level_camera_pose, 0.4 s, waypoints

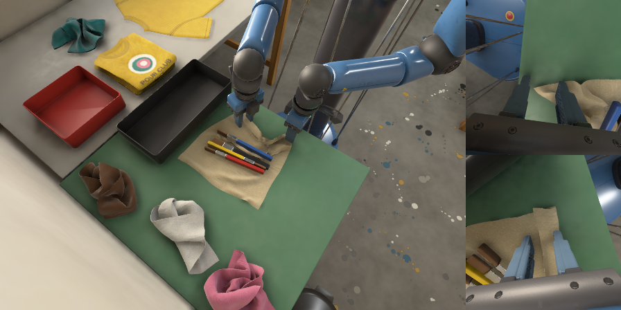R 42 688 491, 0 100 0, 83 0 56, 31. L 194 689 444, 0 100 0, -60 0 -80, 40. Base. Camera 1503, 1 88 47, 100 -1 0
R510672373500600500583500556031 L549672361500600500440500420040 B500500500

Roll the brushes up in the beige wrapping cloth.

R511672374500600500583500556025 L548672360500600500440500420034
